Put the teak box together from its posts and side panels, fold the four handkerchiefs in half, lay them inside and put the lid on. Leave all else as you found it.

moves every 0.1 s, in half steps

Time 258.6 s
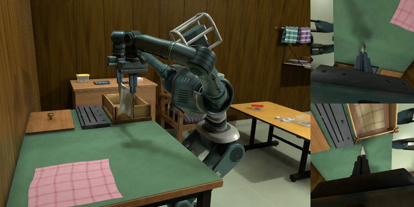C515 R458559560499600500593501537002e468519633 L477560509500600500407500463002e540522472

R479498560 L479498560e468480534
R479498560 L479500560e469480538
R481500562502500499500 L479500560
R481500562e504506553 L481498559
R479498560 L481498559500502500500
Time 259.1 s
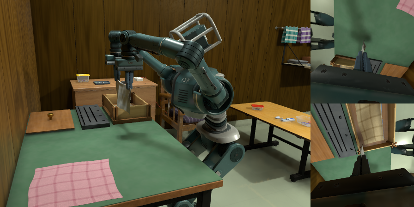C515 R452559578500600500593500537002e468521648 L471560527500600500407500463002e531518482

R479498560 L481498559
R479498560 L479500560
R479498560 L479498560
R481498562 L481498559
R481498562 L481498559
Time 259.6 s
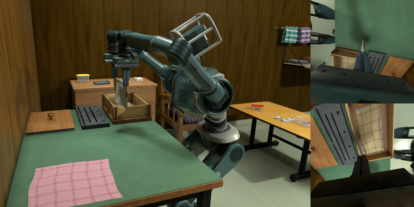C515 R446558594500600500593500537002e469525661 L465559544500600500407500464002e522516494

R479498560502502499500 L481500559e475492551
R479500560 L478500559
R479502560e514512540 L478500559
R477502560e514512540 L478502559
R478500559e516510536 L478502559
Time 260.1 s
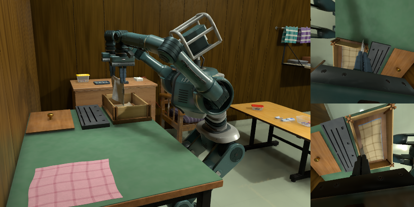C515 R440558611500600500593500536002e472529672 L459559560500600500407500464002e514515508

R477500560e521504535 L478502559
R477500560e521504532 L478502559
R478502559 L477502557
R480506555 L479506553
R482514548 L482512548
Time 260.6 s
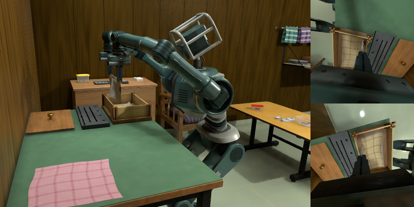C515 R434559626500600500593500536002e476532681 L453560576500600500407500464002e508518524

R490532532 L488530530
R494548515 L494548512
R498554504 L498554501
R500552500 L499552498
R500544500 L500544500
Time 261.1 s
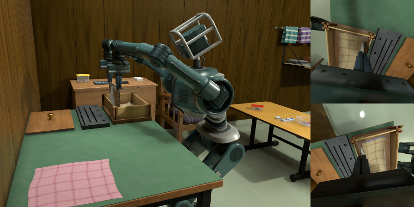C515 R433571629500600500593500536002e477538686 L452571578500600500407500464002e505522525

R500534500 L500536500
R500522500e505504506 L500522497
R500514500 L500514497
hold
hold
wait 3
